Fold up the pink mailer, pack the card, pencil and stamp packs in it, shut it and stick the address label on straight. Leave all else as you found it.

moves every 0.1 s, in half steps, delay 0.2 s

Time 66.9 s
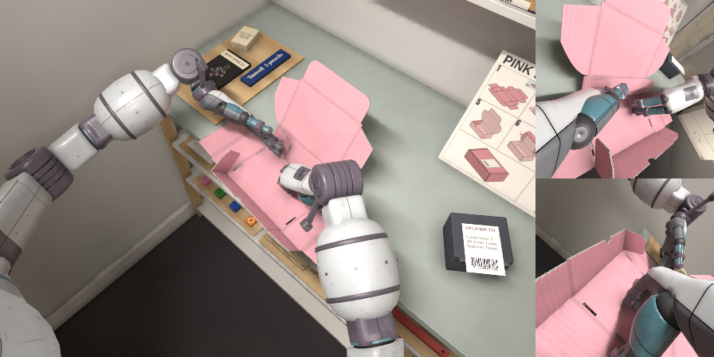C555 R508739399518597516429502570080t521508653i530608654m506608654e535719269 L465722423502539408415453478035t572372592i538323620m507311626e352710402

Ri500496501 L430488538471492492500
L441498555469492493500m500499500
L452504566472494494500
L452492566480496497500
L442470560
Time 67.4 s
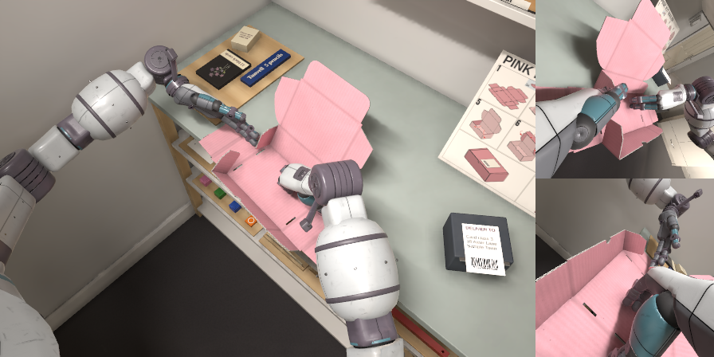C555 R508739399519597516429502570080t521508653i530608655m506608654e535719269 L449717431510519402413455482035t572372592i538323620m506310625e341709399

Ri501497501 L432454556
L433452554
L453468540e497468514
Ri501497500
L500502504
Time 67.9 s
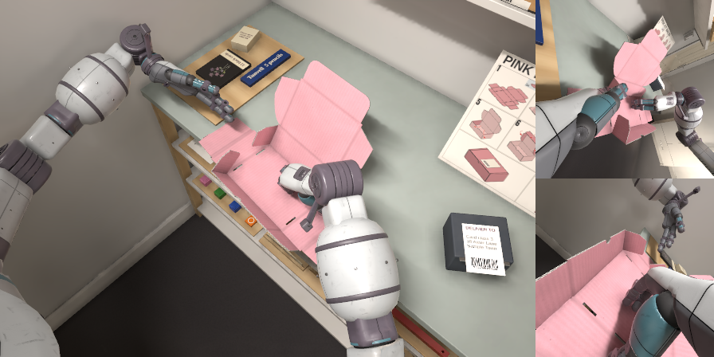C555 R508739399518597516429502570080t521508653i530608655m506608654e535719269 L432707446512513402412455483035t572372592i538323620m506310625e341704402

hold
hold
Lt509505502i499501501m500501501
Lt533533515i497505504m500504503
Lt534574535i495509507m500515507
Lt503612548i494515509m500523506
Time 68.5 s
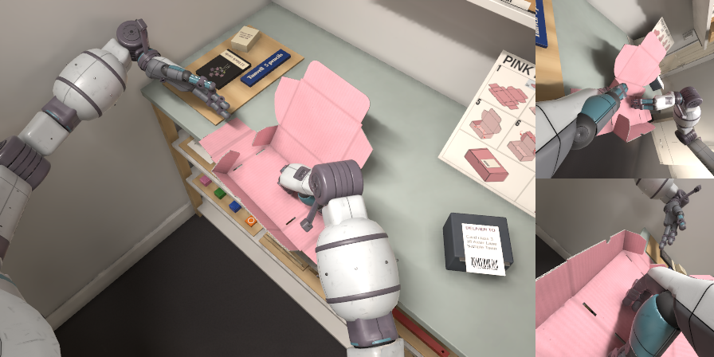C555 R508739399518597516429502570080t521508653i530608655m506608654e535719269 L431706447511513401412454484036t573373592i537323620m506310626e341701403

Lt447627534m500520501
Lt419603509i497508503
Ri501498500 Lt433562490m500504498
Lt467526488m500504500
Lt488511491m500503500
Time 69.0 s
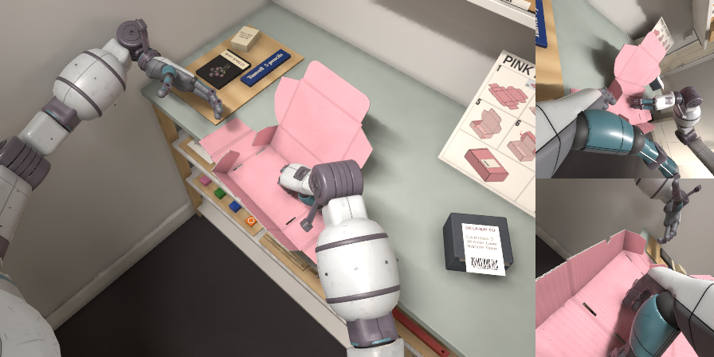C555 R508739399518597516429502570080t521508653i530608655m506608654e535719269 L431706447511513401412454484119t557516645i531339630m506336632e341701403

hold
L512514502505498498500t496502496
L533536504519496490500t499501498
L549552505528496483500
L557558508530496481500
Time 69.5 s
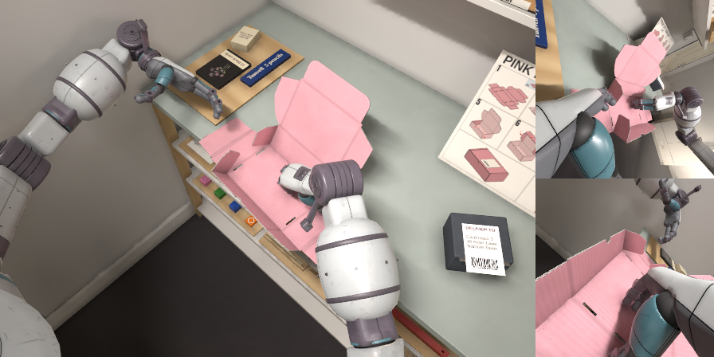C555 R508739399519597516429502570080t521508653i530608654m506608654e535719269 L432707447512514402412455483119t521544631i530340630m506339631e341702403

Ri500497501 L558562511532494482500
L558562511532492482500
L558562511533492480500
L560562511533494480500
L559562513530494481500
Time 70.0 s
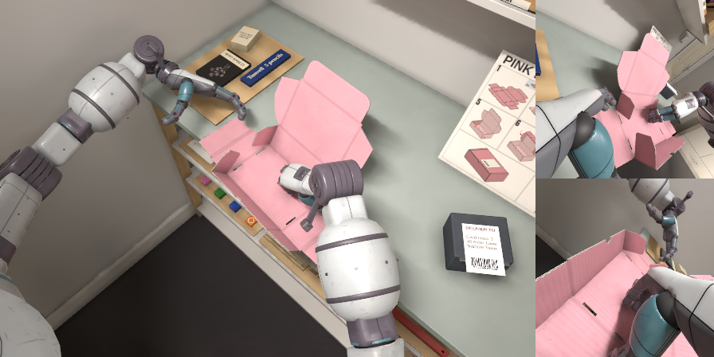C555 R508739399518597516429502570080t521508653i530608655m506608654e535719269 L447723450521538410408478469119t521544630i530340630m506339631e345709401

L557560513530494483500e517528487
L555552501524494486500e511526487
L550534480514496490500
Ri501497500 L546518462508498496500
L545510446
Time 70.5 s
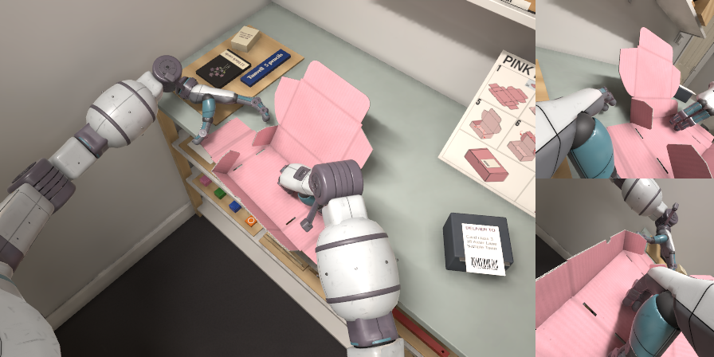C555 R508739399518597516429502570080t521508653i530608655m506608654e535718269 L463739452532557424407503462119t521544630i530340630m506339631e351717397

L530506443500498500500
L496502447498496499500
Ri501497501 L478498456498490499500
L484500458500476500500i501501501
L497502461500466500500i501501502e409498469
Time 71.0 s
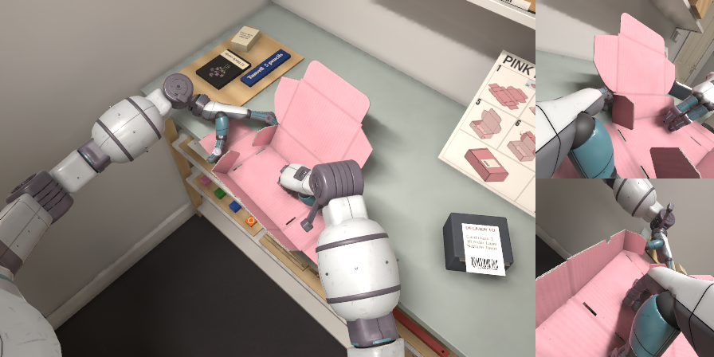C555 R508739399518597516429502570080t521508653i530608654m506608654e535719269 L471741439535559427408505461119t521544630i529340629m506339631e346723392

L506502466500464500500
L509500476498470499500t501496503i500502502m500504504
L504496489496486500500t501493507m500507507
L500494500494498504500t501490510m500510509
Ri501499500 L500494506496500505500t501488510m500505505
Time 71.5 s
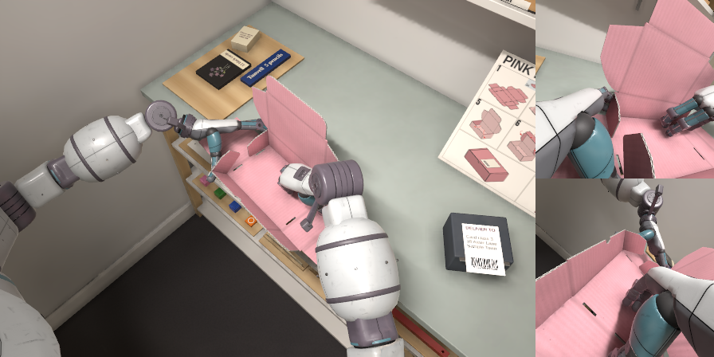C555 R508739399518597516429502570080t521508653i530607655m506608654e535719269 L470740430553559439422505437119t521544630i530338629m506340632e325722386

Ri501500500 L500496504496500505500t502489508m500500498
Lt502490507
L501500503
Ri500501500 Lt503494503
L505502504
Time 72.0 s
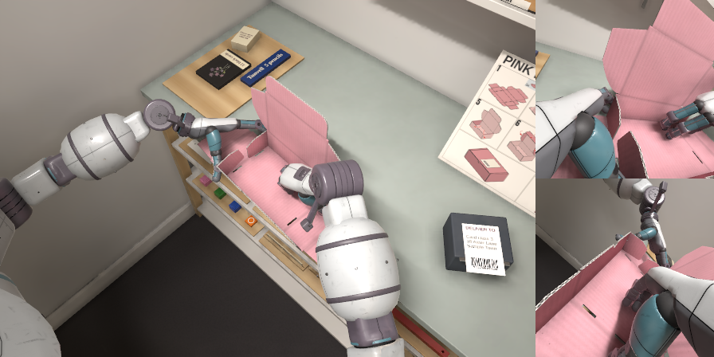C555 R508739399518597516429502570079t521508653i530607655m506608654e535719269 L470738430552558437423500436119t519531642i530340631m506343636e325720387

L509502510
L512502513t502502500i500503502m500501500
Ri500501501 L514502514t501500499i500506504m500503501
L512504513t501503497i500503502m500501501
Li501500500
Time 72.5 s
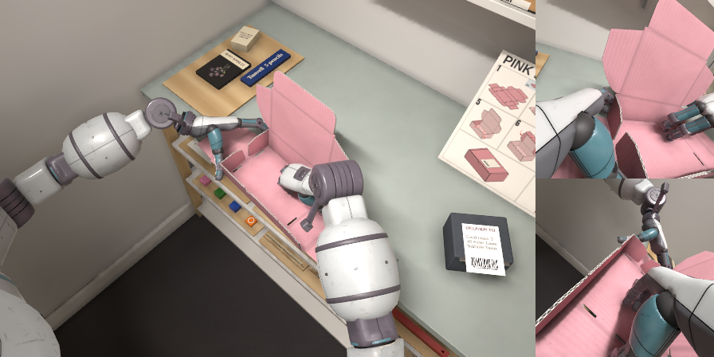C555 R508739399519597516429502570079t521508653i530607654m506608654e535719269 L471738431552558437423500437119t520528643i530340631m506344635e327720387

Ri501502500 L502502505t501502499i501500500
L499502502i500501500
L497502501
Lt501499501
Lt501498501i500501501m500501500
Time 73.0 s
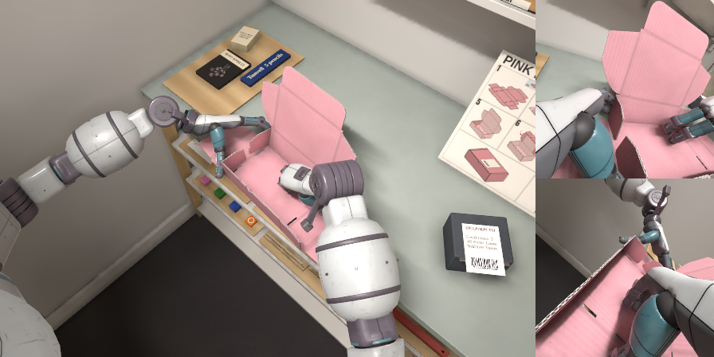C555 R508739399519597516429502570080t521508653i530608655m506608654e535719269 L472738432552558437423500436119t520533640i530343632m506345636e328720388

Lt501497502
Lt501496502i500502502
L504504501
Ri500502501 L508504496
L507504494
L501504492500498500500t501500500i501500500m500499500
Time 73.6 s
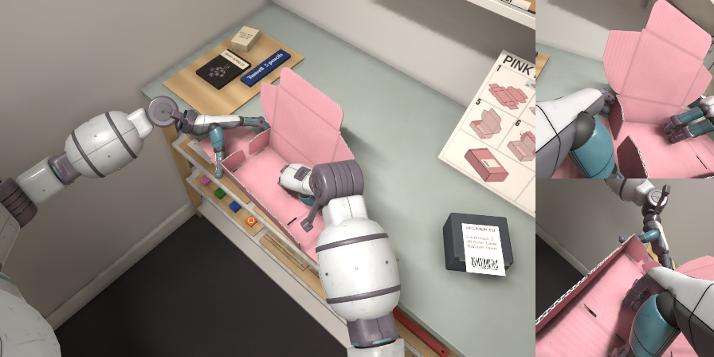C555 R508739399519597516429502570080t521508653i530608654m506608654e535719269 L471738432552558437423500436119t521532640i530344633m506346636e328720388

Ri501504500 L495504490
L491504488500498500500t503501500i500501500
L493504491
Ri501504500 L498502495500498500500t503499501i500503502m500501500
Lt503498502
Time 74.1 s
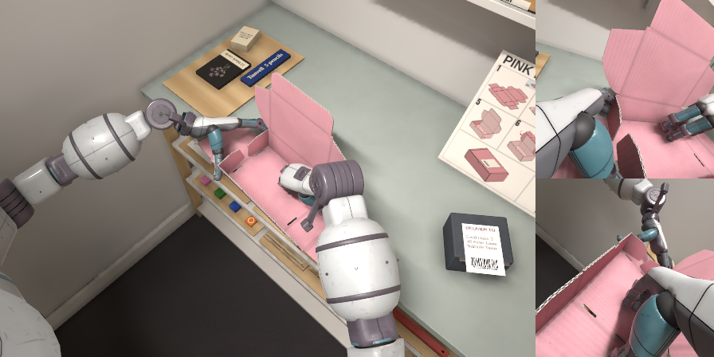C555 R508739399518597516429502570080t521508653i530607655m506608654e535719269 L470738430553558438423500436119t519533640i530342632m506345636e325720387

Lt503497502
L506504500i500503502
L509504505t504496502m500501501
L512504509t503495503
Ri500504499 L513504511m500501501
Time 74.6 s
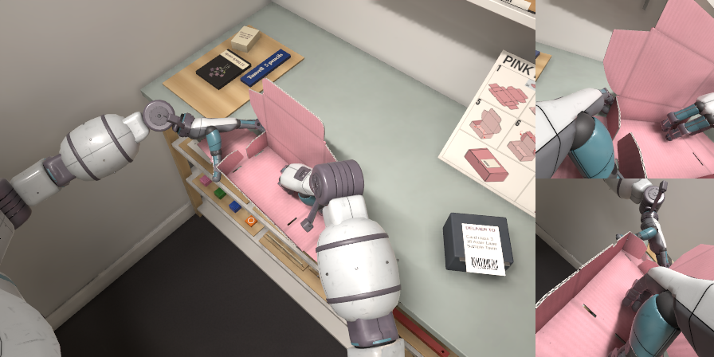C555 R508739399518597516429502570080t521508653i530608655m506608654e535719269 L470738430553558438424501435119t519532640i530344633m506345636e325720387

L513504511t501496502
L509504505t501501500i500499499m500499500
Ri500504500 L504504501
L500504500
Ri500504501
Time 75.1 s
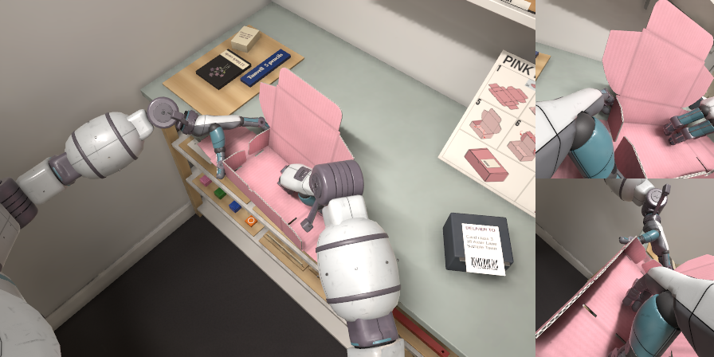C555 R508739399519597516429502570080t521508653i530608654m506608654e535719269 L472738432553558438424500435119t521532641i529345634m506346637e328721388

L499502502t501498501
hold
hold
L503504499t501497502i500501501m500501500
L504504495
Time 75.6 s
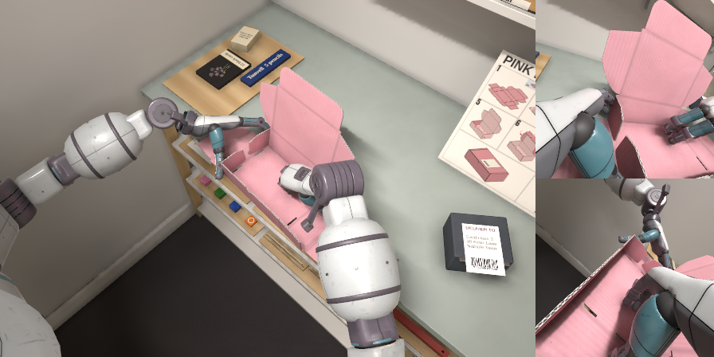C555 R508739399519597516429502570080t521508653i530608655m506608654e535719269 L472738432553558438424500435119t521533640i529344633m506345637e327721387

L501504492t501496502i500502502
L495504490500498500500i501503502
L493504489t502496502m500501500
L493504491499496502500t502496502i501504502
Ri501505500 Lt503496503i500504503
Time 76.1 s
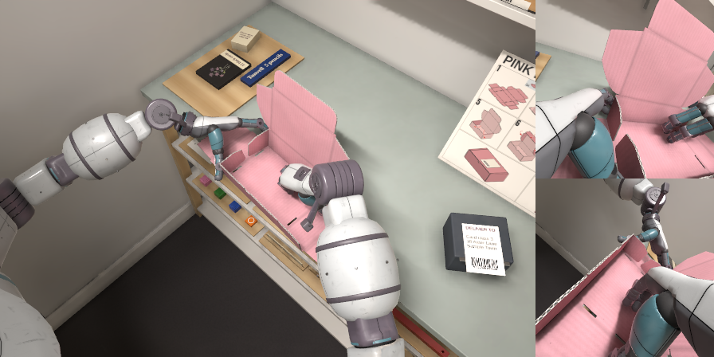C555 R508739399518597516429502570080t521508653i530607655m506608654e535718269 L471738430553558438424501435119t519532641i529343633m506346636e326720387

L501504496i499504503m500502501
L503504497500500500500t503496502i499505503
L504504500t503496502m500503502
Ri500505500 L508504503t503496502i500506503
L511504506t502496502m500503501
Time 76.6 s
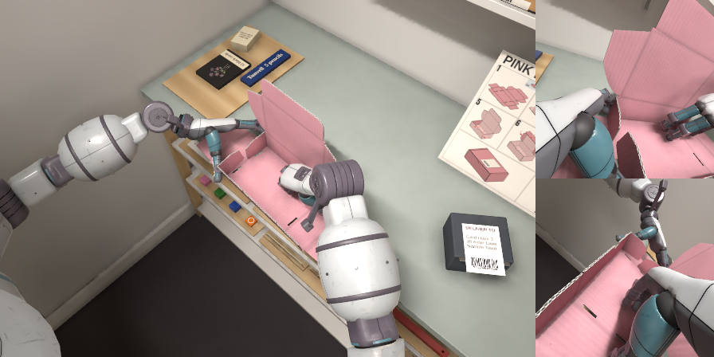C555 R508739399518597516429502570080t521508653i530608655m506608654e535718269 L469738429554558439425501434119t519528643i529345634m506347636e323719386

L514506509t502496502
L513506511t501495502i500503502
Ri500505500 L509504510
Lt500495502m500501501
L499504502t500495502i500503502m500501502
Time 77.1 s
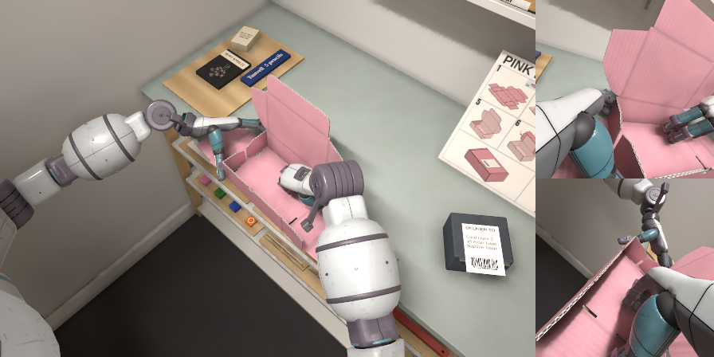C555 R508739398519597516429502570080t521508653i530608655m506608654e535719269 L471738431554558439425500434119t521526644i529350636m505350638e326720387

L497504501m500502502e493490502
Li500504503e493492502
Lt500496502i500504503m500502501
Ri501504500
Lt500496501i499504502m500503501
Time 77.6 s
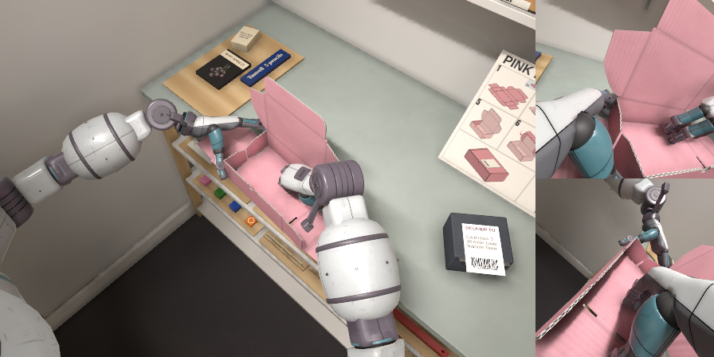C555 R508739399519597516429502570080t521508653i529609655m506608654e535718269 L471738431554558439425501434119t521522645i530351638m505351640e326719387

R501514503 Lt500496501i499504502m500503502
R497498501 Lt499496501
R492478499 Lm501503503
R486460497i501501500 Lt499495502i500504502m501503502
R485450494i500497500 Lt498495502m500503502
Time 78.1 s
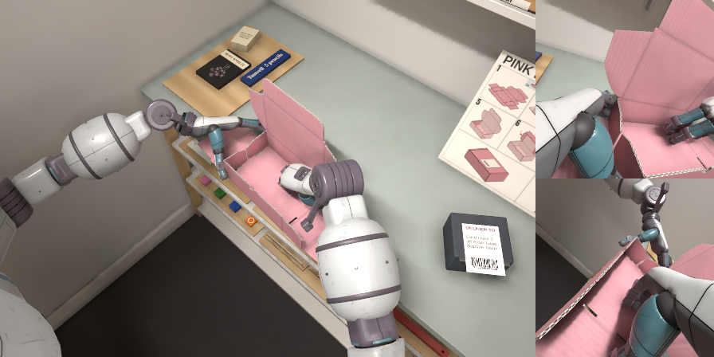C555 R508739398519597515429503570081t521508653i530611655m506608654e535718270 L471738431554558439425501434119t522521646i530352639m506353641e326719387

R487450495i500496500 L504502495500498500500t498494502i499503502m500504502
R491456497 L508502490500496500500
R501476498 L509502488500494500500
R513494500 L511502487500494500500i499504502m500504502
R521504501 L511502487m500505502
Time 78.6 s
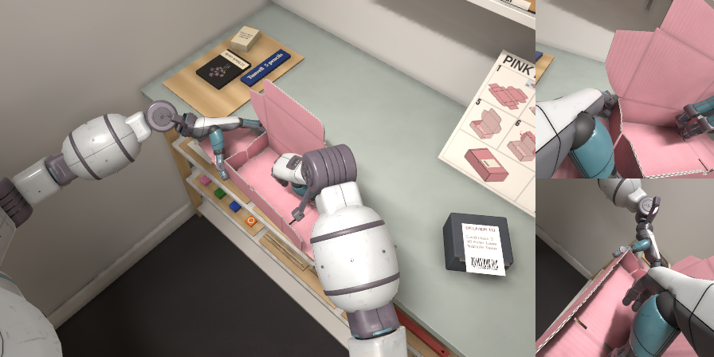C555 R505727397521597514429505571080t521508653i530609655m506608654e537713273 L472738431555558440426501433119t521521646i530353640m506353642e325719387

R521506501 L510502489500496500500t500494502
R521506501 L510502491498496499500
R519506501 L507504494498496499500
R513504500
L501502498499500502500t500493503
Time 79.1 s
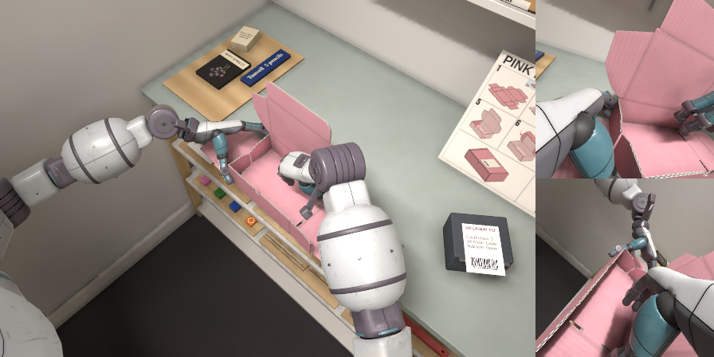C555 R509727397520597514429505571080t521508653i530609655m506608654e538712272 L475738428558558443429501429119t520521646i530353640m506354643e324719387

Li499503502m500505502
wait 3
Lm500506503
R501502498
hold
R500500500 Lt500492503
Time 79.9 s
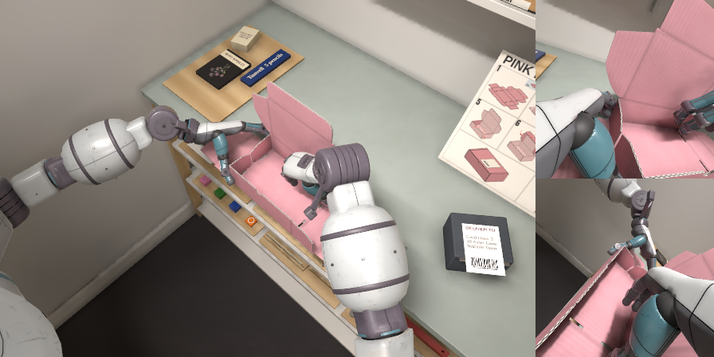C555 R511727397521597514429505571080t521508653i530608655m506608654e538712271 L475738428558559443430501429119t520521646i530353641m506354644e324719387

Lm500507502
hold
R513502483505500504500t500504500i499497500m500497500e510506472 L501504498
R534504453513500511500t500507500i499493500m500493500 L501508498
R552502440517502517500t500510500i500490500m500490500 L501508498
R555494454517502519500t500511500i500489500m500489500 L501510496
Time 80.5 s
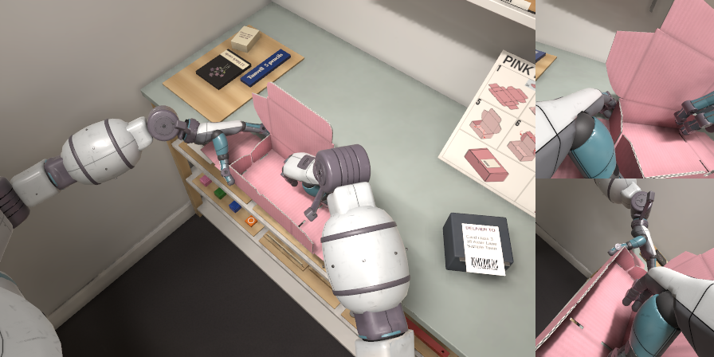C555 R511727396520597515429503571079t521508653i530608655m506608654e539713269 L475738428558558443430501429119t521521646i530353641m506355644e324719387

R561482473518500520500t500511500i500489500m500489500
R572474484520500520500t500510500i500489500m500489500
R579476489519500518500t500509500i500489500m500489500 L503510499
R570486489517500517500t500509500i500495500m500495500
R560502482517502517500t500502500i500495500m500495500 Lt496491503i499502501
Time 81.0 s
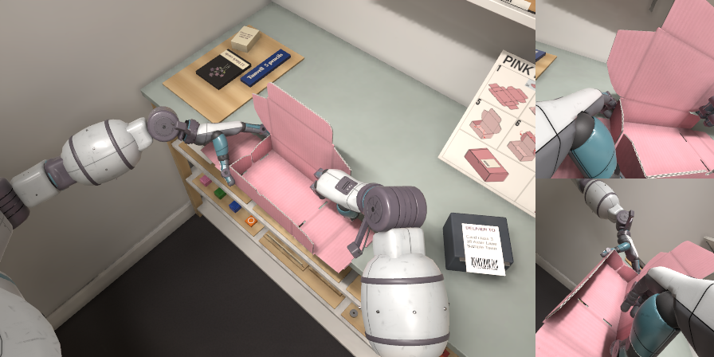C555 R527723386504595532432479570048t522523653i530592655m506592654e542720250 L475739428558558443430501429119t523521646i530353641m506355644e324719387

R552518462517502517500t500503500
R547524458515502516500t500500499i500498500m500499500
R541526470514502514500t500507499i500495499m500498500 L501508498
R537528497514500514500t501513497i500491498m500496499 Li500503501
R540534523516500514500t500499501i501500500m500499500
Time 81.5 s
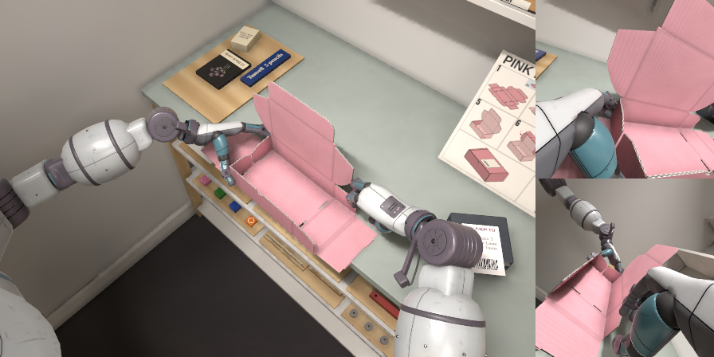C555 R542724379489588547437458565033t522530653i530584655m506584654e540726239 L475739428558559444430501428119t523521647i530353641m507355644e324719387

R541538540514500514500t500498501i500502501
R534538547512502513500t499494501i500505501 Lt496492502
R512530547509502510500t499498500
R483524547505502504500e484508532
R464514529
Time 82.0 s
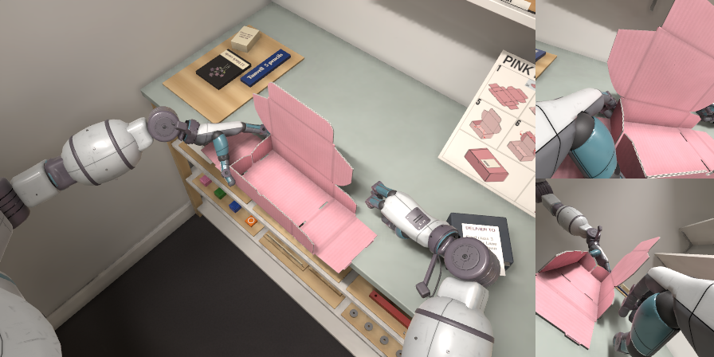C555 R552732385478578558444441558028t522533653i530582655m506583654e534733245 L475739428558559443430500429119t522520647i531353641m507355644e324719387

R455506494
R450502467497500497500
R448502457494500493500
R445500465487500489500
R440498478481500482500
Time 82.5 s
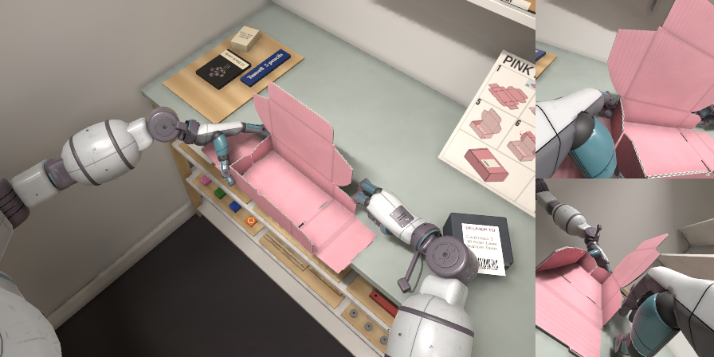C555 R543735388478577559445440558030t521533653i530583654m506583654e531737244 L475739428558559444430501429119t522520646i531353641m507355644e324719387

R440492495478498479500
R442494508476498478500i500501500
R444494520477500481500
R448494526481500482500e519466541
R452494533482498485500
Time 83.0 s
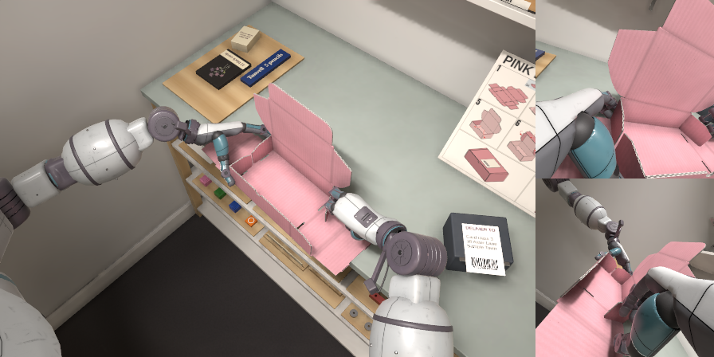C555 R528734383492589545437460567030t521532653i530583654m506583654e535733239 L475739428558559443430500429119t521520646i531353641m507355644e324719387

R457496546485498488500
R469496561487500489500m500502501 Lt497492503
R483496568487500489500i500499500m500503501
R493496555491500490500
R499498527
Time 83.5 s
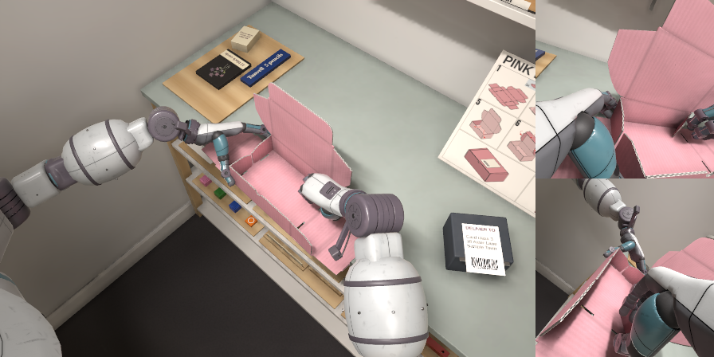C555 R516733393504595531433480571030t521532653i530584654m506582654e537725255 L475739428558559443430500429119t521520646i531353641m507355644e324719387

hold
hold
hold
Rm499500500
R502502484503500503500
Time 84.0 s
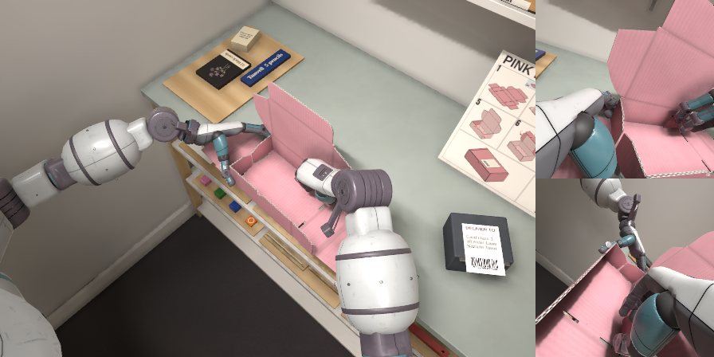C555 R515733400508596527432486572031t521532653i530583654m506585655e536721264 L475739428558559443430501429119t521520647i531353641m507356644e324719387

R506504453508500507500
R506506449507500509500m500499499
R503504474504500506500
Lt498491502
hold
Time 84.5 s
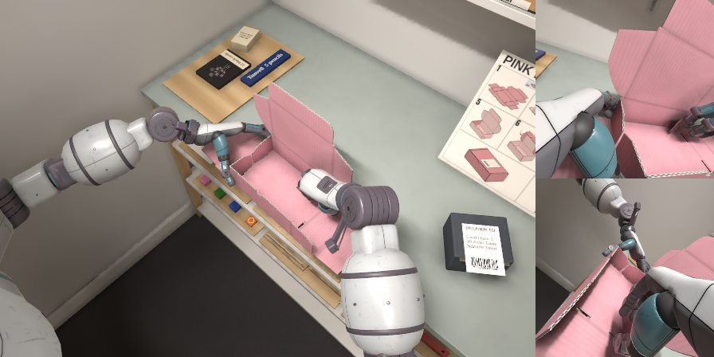C555 R516733392505595531433480571031t521532653i530583654m505584655e537725255 L475739428558559444430501429119t521520647i531353641m507356644e324719387

Lt498492503
hold
R504502495m500500501
R520504475505500504500
R537506456511500510500
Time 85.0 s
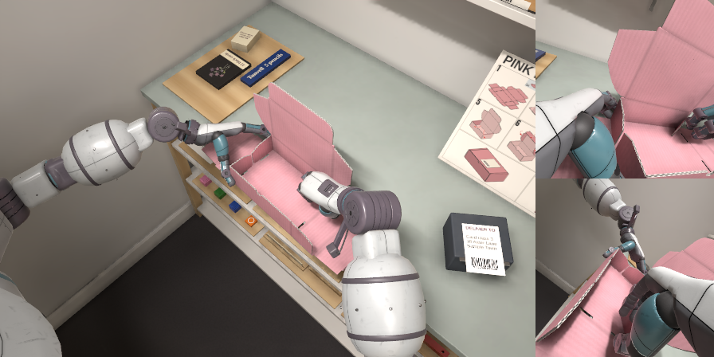C555 R516733392504595531433479571030t521532653i530583654m506583654e537725254 L475739428558559444430501429119t521520647i531353641m507356644e324719387

R547508458515500516500 Lm498505502
R547506464517500517500
R530506447
R511504423500500500500
R501502415497500497500
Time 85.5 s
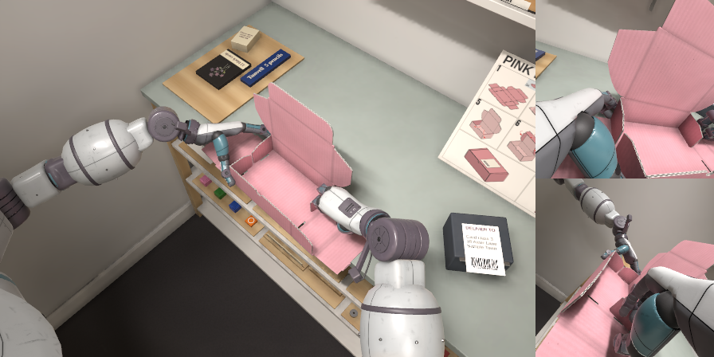C555 R524734383495591541436465568030t521532653i530583654m505583655e537730241 L475739428558559443430501429119t521520647i531353641m507356644e324719387

R496502420495500496500
R481500431 Lm498506502
R461498439494500498500
R446498438494500498500
R441498440495498496500
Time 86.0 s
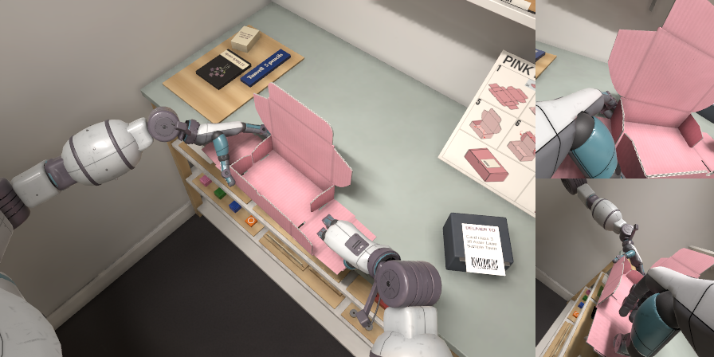C555 R524734362497591540435467569030t521532653i530583654m505583655e539731220 L475739428558559443430501429119t521520647i531353641m507356645e324719387

R446500455495498496500
R457504478
R461512507
R467514531
R497510544
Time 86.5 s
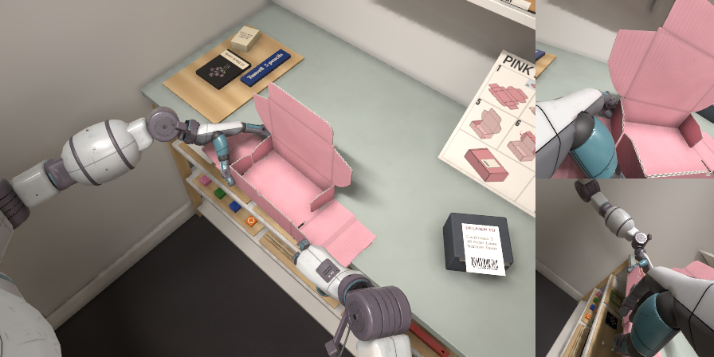C555 R510734349500593537434472570030t521532653i530583654m505583655e538732209 L475739428558559443430501429119t521520647i531353641m507356645e324719387

R531502548
R546498553
R546494560499500502500
R533494567499500504500
R515492574496498505500
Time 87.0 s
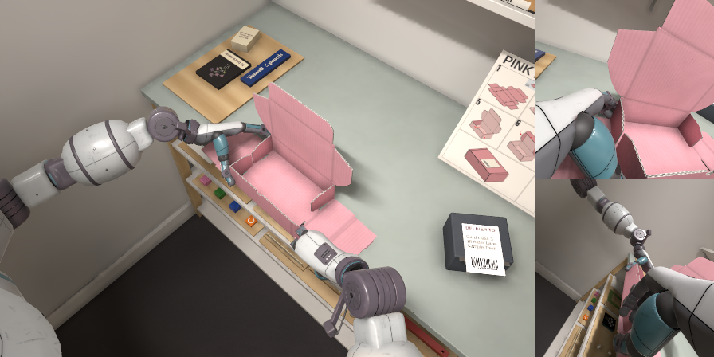C555 R512735359499593537434472570030t521532653i530583654m506583655e537733220 L475739428558559444430501429119t521520647i530353641m507356645e324719387

R496494573491498507500
R483494568485498507500m500501499
R467496560479496505500
R454494556476496502500i500501500
R441494540477496498500
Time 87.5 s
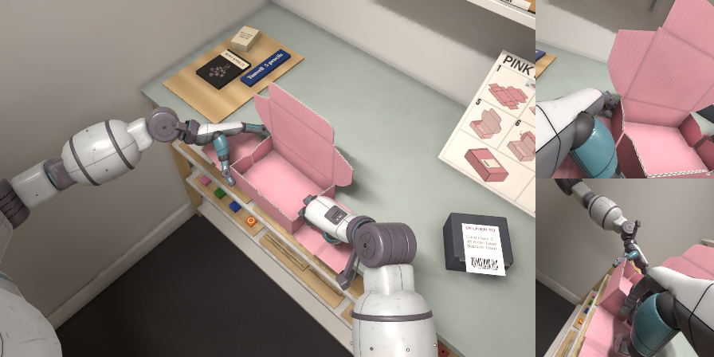C555 R514734378493595530434473570029t521532653i530582654m506582654e538729242 L475739428558559444430501429119t521520647i530353641m507356645e324719387

R437494520482498498500e496476552
R459498506490500498500i500502501m500500501e500486523
hold
hold
hold
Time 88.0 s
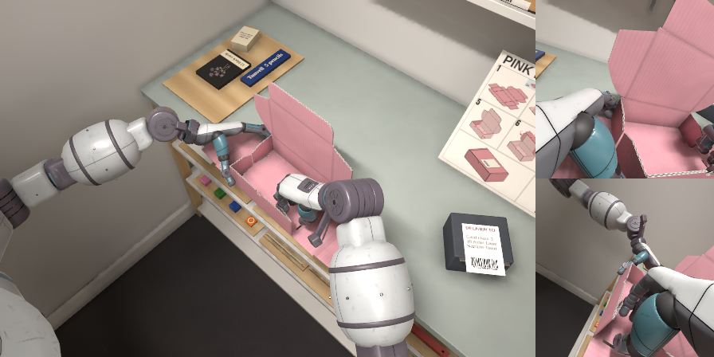C555 R501732386492599512432486572031t521532653i530583655m506584654e537723259 L475739428558559443430501429119t521520647i531353641m507356645e324719387

hold
R504502500i500499499
R529504490506500500500
R555504478515502501500
R555506461519502501500
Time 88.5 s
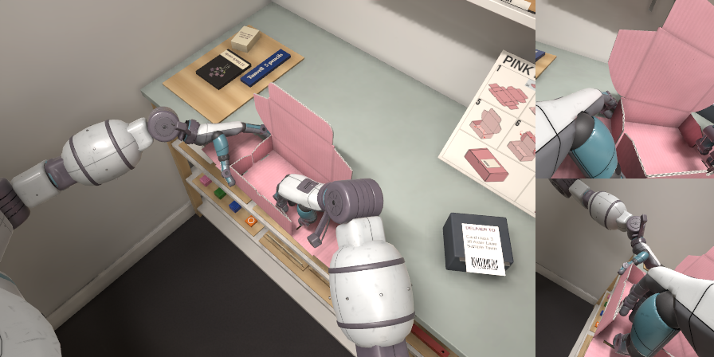C555 R501733385492599513432485572031t521532653i530584655m506584655e537723259 L475739428558559443430501429119t521520647i531353641m507356645e324719387

R541508447522504499500
R525508443523504496500i501500500
R517508447521504495500
R510506467512502496500
Ri499500500
